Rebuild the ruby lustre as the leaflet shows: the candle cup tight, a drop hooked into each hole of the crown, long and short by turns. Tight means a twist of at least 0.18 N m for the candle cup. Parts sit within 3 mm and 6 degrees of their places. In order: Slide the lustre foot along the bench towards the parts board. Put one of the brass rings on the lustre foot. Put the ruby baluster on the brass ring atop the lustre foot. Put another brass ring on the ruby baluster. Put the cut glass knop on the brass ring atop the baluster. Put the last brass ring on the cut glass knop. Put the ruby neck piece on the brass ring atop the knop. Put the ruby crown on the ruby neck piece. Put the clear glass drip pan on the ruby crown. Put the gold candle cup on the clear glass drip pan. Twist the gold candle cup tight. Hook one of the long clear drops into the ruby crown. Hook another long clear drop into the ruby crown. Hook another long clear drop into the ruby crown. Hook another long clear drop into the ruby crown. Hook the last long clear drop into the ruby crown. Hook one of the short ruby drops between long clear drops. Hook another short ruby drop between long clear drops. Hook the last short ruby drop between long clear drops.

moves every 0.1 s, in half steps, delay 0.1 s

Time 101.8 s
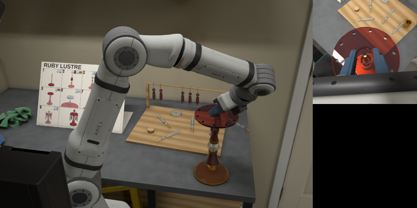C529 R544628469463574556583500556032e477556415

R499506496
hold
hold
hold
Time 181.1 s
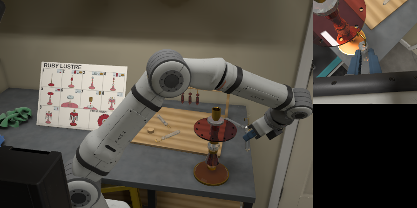C529 R569649458468578554586500551014e500568413

R481536474516546507500
R477528485514534504500
R472516500507520502500
R468508511503510500500
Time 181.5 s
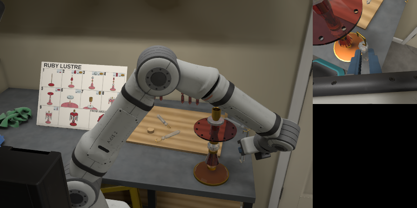C529 R566655454482571569597501524014e496565409

R478504511
hold
hold
hold
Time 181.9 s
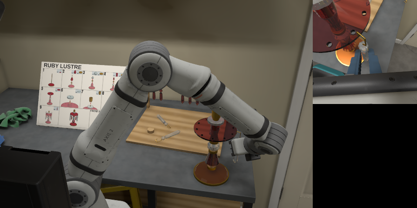C529 R562657455486570570598500520014e492563409

R499500498
R496500501
R494500505500498500500
R492502506499498498500
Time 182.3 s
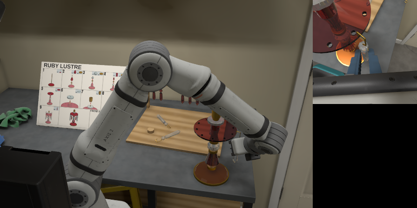C529 R561656456485570570598500520014e492562410

R493502504
R493502504
R493502504502498499500
R496506501
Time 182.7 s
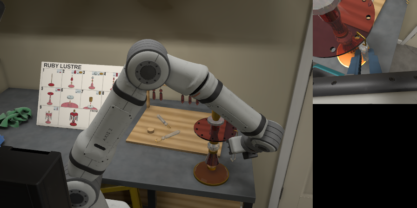C529 R560657458485570570598500521014e491562410

R499508498
R500512497
R500514497
R500512497
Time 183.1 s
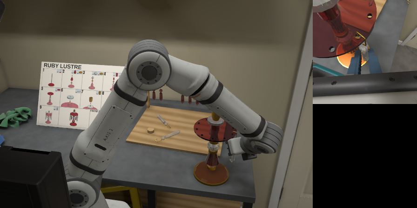C529 R559658458485570570598499522014e491562410

R500512497
R499512498
R499510498
R499506496
